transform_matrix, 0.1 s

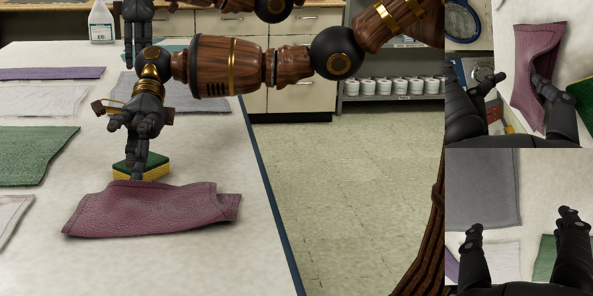R 699 -237 154, 0 0 -100, 0 100 0, 126, tips 0 -75 145, 23 74 147, 0 74 147, -23 74 147. L 690 254 66, 16 81 -56, -1 -57 -82, 45, tips 0 32 145, 23 -102 129, 0 -30 146, -23 -102 129. Camera 606 1095 433, -7 -93 -37, -100 8 -1
right matrix: -1.000 0.000 -0.001 0.699 0.000 1.000 0.000 -0.237 0.001 0.000 -1.000 0.154; gripper: 0.126; thumb: 0.000 -0.075 0.145; index: 0.023 0.074 0.147; middle: 0.000 0.074 0.147; ring: -0.023 0.074 0.147
left matrix: 0.988 -0.015 0.155 0.690 -0.136 -0.565 0.814 0.254 0.076 -0.825 -0.560 0.066; gripper: 0.045; thumb: 0.000 0.032 0.145; index: 0.023 -0.102 0.129; middle: 0.000 -0.030 0.146; ring: -0.023 -0.102 0.129

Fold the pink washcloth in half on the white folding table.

right matrix: -1.000 0.000 0.000 0.699 0.000 1.000 -0.001 -0.237 0.000 -0.001 -1.000 0.154
left matrix: 0.988 -0.017 0.154 0.688 -0.128 -0.646 0.753 0.252 0.087 -0.763 -0.640 0.066; gripper: 0.044; ring: -0.023 -0.103 0.129
